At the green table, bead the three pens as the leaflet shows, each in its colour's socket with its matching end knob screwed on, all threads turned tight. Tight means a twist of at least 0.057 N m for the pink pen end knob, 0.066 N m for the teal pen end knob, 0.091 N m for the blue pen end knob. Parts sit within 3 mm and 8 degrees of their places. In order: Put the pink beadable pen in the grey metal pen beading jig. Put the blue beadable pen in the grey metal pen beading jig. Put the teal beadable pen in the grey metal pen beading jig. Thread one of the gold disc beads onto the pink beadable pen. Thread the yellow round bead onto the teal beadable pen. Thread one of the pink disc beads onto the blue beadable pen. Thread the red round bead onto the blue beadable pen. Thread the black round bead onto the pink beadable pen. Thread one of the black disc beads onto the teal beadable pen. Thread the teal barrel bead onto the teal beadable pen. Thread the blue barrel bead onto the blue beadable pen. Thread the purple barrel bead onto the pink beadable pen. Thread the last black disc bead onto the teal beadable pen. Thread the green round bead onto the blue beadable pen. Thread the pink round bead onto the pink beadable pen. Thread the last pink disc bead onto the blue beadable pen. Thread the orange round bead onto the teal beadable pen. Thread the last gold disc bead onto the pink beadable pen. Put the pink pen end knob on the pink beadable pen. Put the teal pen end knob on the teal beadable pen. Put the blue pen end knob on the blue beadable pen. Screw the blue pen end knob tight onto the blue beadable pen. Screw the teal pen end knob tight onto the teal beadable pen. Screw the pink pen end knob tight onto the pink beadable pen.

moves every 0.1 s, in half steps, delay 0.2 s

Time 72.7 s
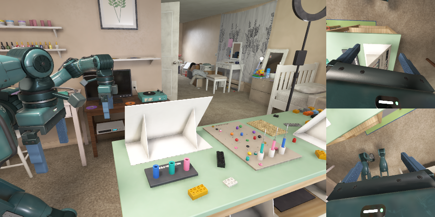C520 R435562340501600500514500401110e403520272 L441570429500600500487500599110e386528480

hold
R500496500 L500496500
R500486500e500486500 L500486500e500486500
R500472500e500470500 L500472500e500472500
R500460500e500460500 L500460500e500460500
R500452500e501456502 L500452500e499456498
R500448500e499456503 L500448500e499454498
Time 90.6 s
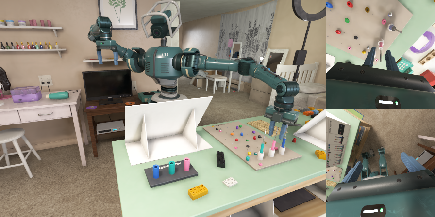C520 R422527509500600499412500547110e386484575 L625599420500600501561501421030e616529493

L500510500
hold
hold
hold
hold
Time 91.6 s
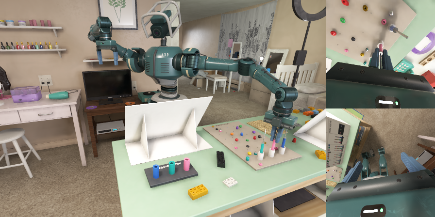C520 R422527509500600499412500547110e386484575 L625600420499600500561500421010e616529494

L475426502502510499500
L451440503502522499500
L425460504500534500500
L408476505500542500500
L403490503500548500500
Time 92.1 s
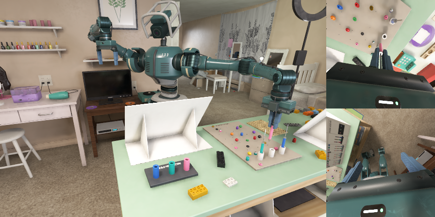C520 R422527509500600500412500547110e386484575 L615583421500600500549500413010e618529497

L403496498501552502500
L399498489501554502500
L394496482501552502500
L391496475500550500500
L391496470500548500500
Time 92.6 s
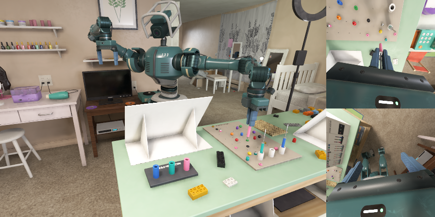C520 R422526509500600499412500547110e386484575 L589581419500600500503500400010e614526491

L392496466500544500500e446474440
L393496463501540502500e440472441
L394496461500542500500e431476440
L394498461500542500500e422482440
L395498458500538500500
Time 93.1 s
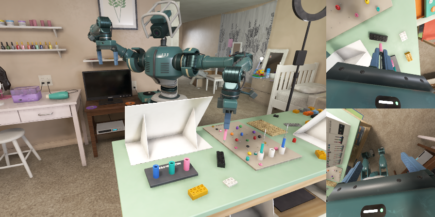C520 R422527509500600499412500547110e386484575 L560580410500600500463500407010e599520474

L395498458498536501500
L398502461498538501500
L407506466500540500500
L425510471500540500500
L445514478498538501500
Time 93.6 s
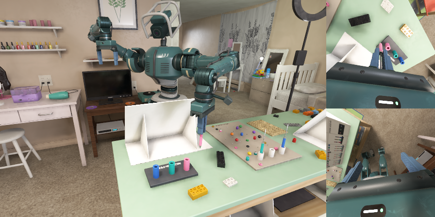C520 R422527509500600499412500547110e386484575 L532581400500600500432501427010e575519461

L466514486498528501500
L484514494500516500500
L494508496
hold
L500500500
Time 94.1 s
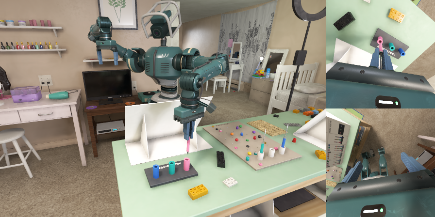C520 R422527509500600499412500547110e386484575 L524584397500600500418500443010e566521458

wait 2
L499504503
L500508504
L500512504499500503500
L499512503e505494502
L500510504e505496502
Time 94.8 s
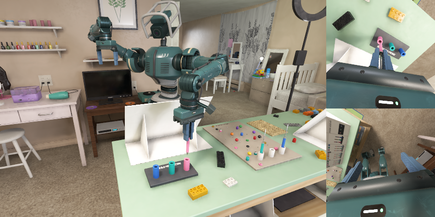C520 R422527509500600499412500547110e386484575 L523585397500600500418500443010e567522458

L500508504
L502512504
L499512503
L499510503
L500510500
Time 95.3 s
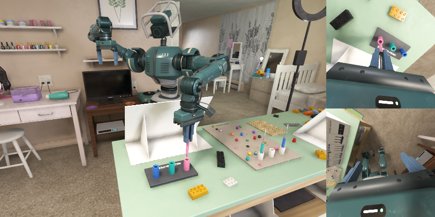C520 R422527509500600499412500547110e386484575 L523588398499600500418499443010e568522459

L500512500
L500512500
L500512500
L500512500
L498512501
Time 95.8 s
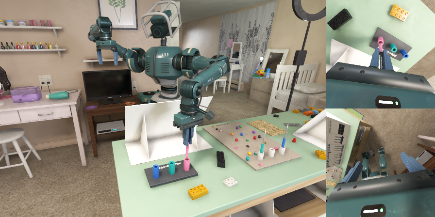C520 R422527509500600499412500547110e386484575 L523591398499600500418499443010e568524458

L500510500
L500508500
hold
hold
L500502500
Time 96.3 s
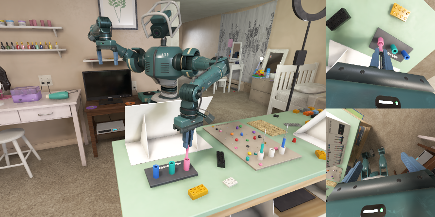C520 R422527509500600499412500547110e386484575 L523594398499600500418499443010e567525458

L500510500
L500522500
L499530498
L499532498
L500526500498500501500
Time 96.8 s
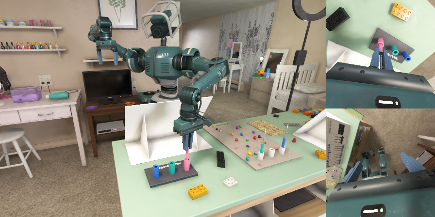C520 R422527509500600499412500547110e386484575 L523598398499600500418499443010e567527458

L500518500498500501520
hold
hold
hold
L500496500
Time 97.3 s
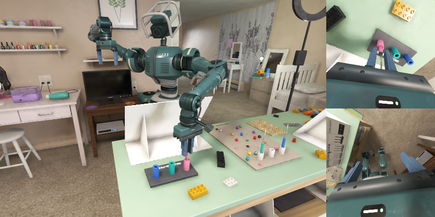C520 R422527509500600499412500547110e386484575 L523602398499600499418499443030e566529458

L500484500
L500464500
L500438500e504466500
L500420500
L501422502
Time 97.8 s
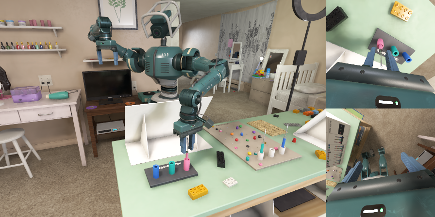C520 R422527509500600499412500547110e386484575 L523595398499600499418498443030e567525458

L503434503
L517452510500494500500
L537466519500486500500
L563482534502482499500
L583490545502478499500e588490538
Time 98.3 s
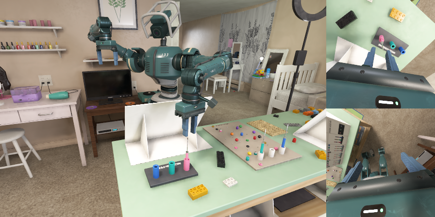C520 R422527509500600500412500547110e386484575 L527579400499600498421498439030e574518461

L598498549500472500500
L601502548501470502500
L605506542503470501500
L607506537502470499500
L609504531500470500500
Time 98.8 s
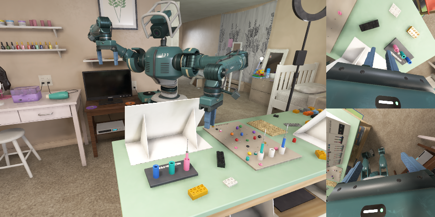C520 R422527509500600499412500547110e386484575 L552578412499600499438498422030e598519473

L611504526500472500500
L612504522502476499500
L612504517502476499500
L611504515502476499500
L613506515500474500500
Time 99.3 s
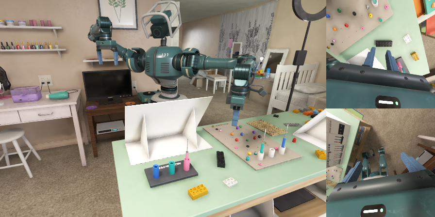C520 R422527509500600499412500547110e386484575 L582579419499600499460499409030e613525489

L613506515500474500500
L612504513500472500500
L612504513502472499500
L612506513502472499500
L610504513499474498500e504510514
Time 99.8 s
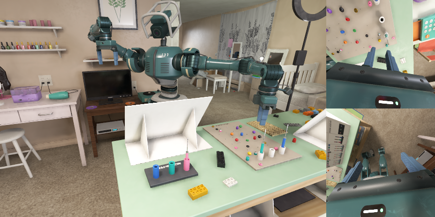C520 R422527509500600499412500547110e386484575 L616581423499600499486499401030e619529498

L603504512499476498500e501510506
L585504511499478498500
L567502508499482498500
L545502504500488500500
L527500502500494500500
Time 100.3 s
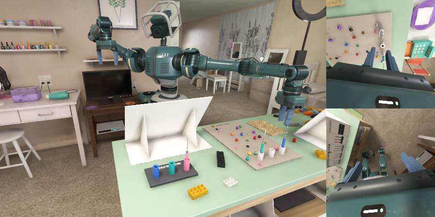C520 R422526509500600499412500547110e386484575 L638581426499600499505499400030e620530500

L512500502
hold
L500500500
hold
L499504498
L499518498
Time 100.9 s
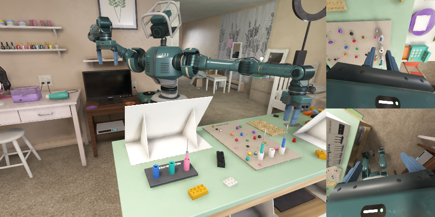C520 R422527509500600499412500547110e386484575 L641581426499600499508499400030e619530499

L502536499
L502554499
L500566500
L500568500
L502564499
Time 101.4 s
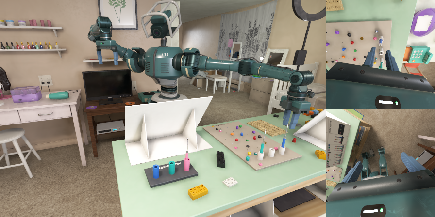C520 R422527509500600499412500547110e386484575 L641591426499600499508499400030e619530498

L500546500
L500528500
L500514500499500498500
hold
hold
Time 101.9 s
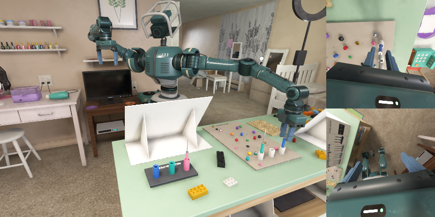C520 R422527509500600499412500547110e386484575 L641603426499600499508499400030e617529495

L500498500500500500470
hold
L500500500
hold
hold
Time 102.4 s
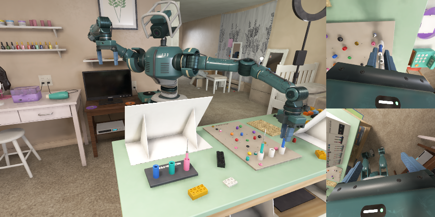C520 R422527509500600499412500547110e386484575 L641604426500600499508499400011e617530495

hold
L500498500
L500486500
L500468500
L500440500
L500418500
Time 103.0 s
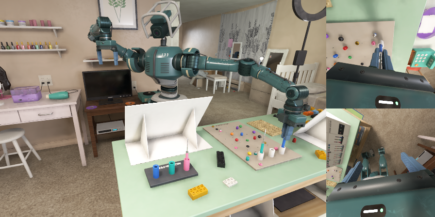C520 R422527509500600499412500547110e386484575 L641599426500600499508499400010e618530497

L498404501501500502500
L498398501
L498394501
L497392499
L489394496
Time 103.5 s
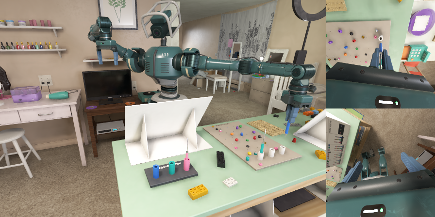C520 R422527509500600500412500547110e386484575 L641572426499600498508498400010e619529498

L478402494
L464422492502504499500
L449446487502508499500
L431478482500518500500
L416506477500528500500
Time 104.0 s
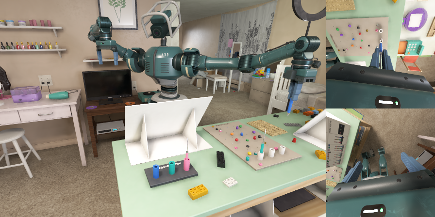C520 R422527509500600499412500547110e386484575 L634552425499600499505499400010e616525493

L412532477501528502500
L411548475501526502500
L412558477500524500500
L412562477498522501500
L414562476499522503500
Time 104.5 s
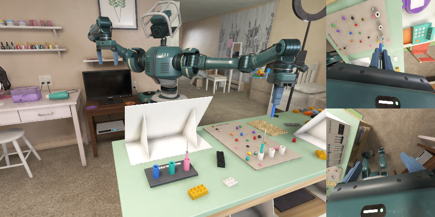C520 R422527509500600499412500547110e386484575 L609562418500600499479499402010e615525491

L414562476501522502500
L416560477500522500500e477494473
L421556479498520501500e477492473
L436546484498516501500e476494475
L451536488501512502500
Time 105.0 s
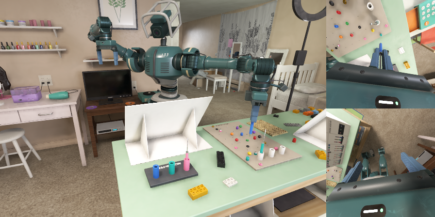C520 R422526509500600499412500547110e386483575 L589576412500600499462499407010e610524485

L467522490501508502500
L481514495500506500500
L490506498
hold
hold
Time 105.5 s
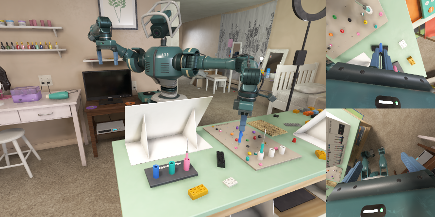C520 R422526509500600499412500547110e386484575 L580582410499600500456499410010e607524481

hold
B502498500
B507492501
B514484502
B520477502
B525472502
